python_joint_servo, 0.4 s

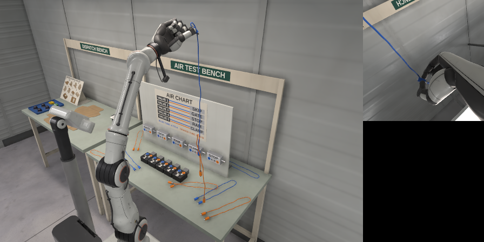R joints -17 -14 55 -51 37 -89, 506 -17 1924, 62 -63 48, 71 70 0, 0, tips 26 51 155, 27 79 157, 9 65 89, -14 62 79, -31 60 72. Torso joints 548. Base. Camera -374 -674 2063, 68 57 -46, 64 -77 -2
arm.servo_j([-0.300, -0.241, 0.959, -0.889, 0.645, -1.561])
arm.gripper.move(0.000)
arm.move_thumb(0.026, 0.051, 0.155)
arm.move_index(0.027, 0.079, 0.157)
arm.move_middle(0.009, 0.065, 0.089)
arm.move_ring(-0.014, 0.062, 0.079)
arm.move_little(-0.031, 0.060, 0.072)
torso.move(0.548)
base.move(0.000, 0.000, 0.000)

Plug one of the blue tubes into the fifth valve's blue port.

arm.servo_j([-0.443, -0.341, 1.244, -1.319, 0.630, -1.152])
arm.move_thumb(0.027, 0.073, 0.143)
arm.move_index(0.030, 0.059, 0.144)
